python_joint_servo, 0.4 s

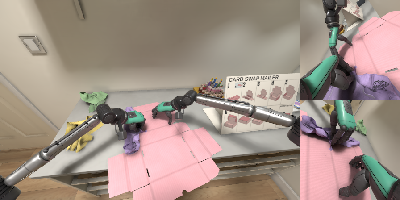R joints 78 54 -88 101 85 -42 -15, 510 -123 16, 1 0 -100, 52 86 1, 80, tips 19 -2 124, 21 94 125, 5 92 124, -12 94 122, -27 95 107. L joints 42 36 -50 112 55 -62 -9, 449 9 25, 5 -7 -100, -45 89 -8, 0, tips 15 -39 122, 22 -55 127, 3 -49 126, -13 -49 123, -28 -49 109. Torso joints 230. Base. Head -6 33. Camera 147 -10 489, 75 -8 -66, -10 -99 1
right.servo_j([1.362, 0.943, -1.531, 1.765, 1.478, -0.737, -0.269])
right.gripper.move(0.080)
right.move_thumb(0.019, -0.002, 0.124)
right.move_index(0.021, 0.094, 0.125)
right.move_middle(0.005, 0.092, 0.124)
right.move_ring(-0.012, 0.094, 0.122)
right.move_little(-0.027, 0.095, 0.107)
left.servo_j([0.735, 0.634, -0.880, 1.959, 0.967, -1.082, -0.153])
left.gripper.move(0.000)
left.move_thumb(0.015, -0.039, 0.122)
left.move_index(0.022, -0.055, 0.127)
left.move_middle(0.003, -0.049, 0.126)
left.move_ring(-0.013, -0.049, 0.123)
left.move_little(-0.028, -0.049, 0.109)
torso.move(0.230)
base.move(0.000, 0.000, 0.000)
head.move(-0.102, 0.579)

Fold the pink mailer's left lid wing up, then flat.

right.servo_j([1.339, 0.938, -1.542, 1.740, 1.477, -0.715, -0.292])
right.gripper.move(0.076)
right.move_thumb(0.015, 0.001, 0.125)
right.move_index(0.020, 0.093, 0.125)
right.move_middle(0.004, 0.093, 0.125)
left.servo_j([0.729, 0.654, -0.873, 1.960, 0.985, -1.090, -0.167])
left.move_thumb(0.021, -0.070, 0.105)
left.move_index(0.018, -0.024, 0.112)
left.move_middle(0.006, -0.035, 0.118)
left.move_ring(-0.013, -0.048, 0.122)
torso.move(0.229)
head.move(-0.099, 0.579)
